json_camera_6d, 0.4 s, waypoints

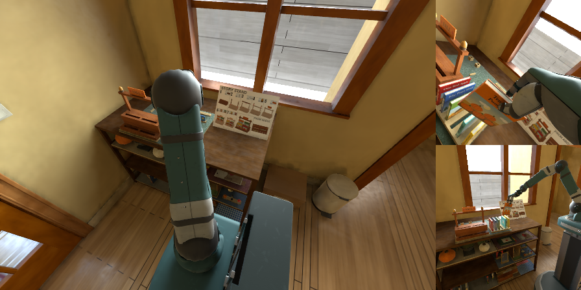R -169 -194 898, -19 51 84, 7 -85 53, 3, tips 16 34 124, 16 58 125, 7 45 63. Base. Head -70 47. Camera 843, 0 -68 -73
{"arm": {"position": [-0.169, -0.194, 0.898], "rotation": [-0.980, -0.154, -0.124, 0.066, -0.845, 0.530], "gripper": 0.003, "thumb": [0.016, 0.034, 0.124], "index": [0.016, 0.058, 0.125], "middle": [0.007, 0.045, 0.063]}, "base": [0.000, 0.000, 0.000], "head": [-1.220, 0.820]}

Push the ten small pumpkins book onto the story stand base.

{"arm": {"position": [-0.148, -0.179, 0.885], "rotation": [-0.851, -0.514, -0.102, 0.369, -0.726, 0.581], "gripper": 0.000, "thumb": [0.017, 0.044, 0.121], "index": [0.018, 0.049, 0.123], "middle": [0.007, 0.045, 0.063]}, "base": [0.000, 0.000, 0.000], "head": [-1.220, 0.820]}
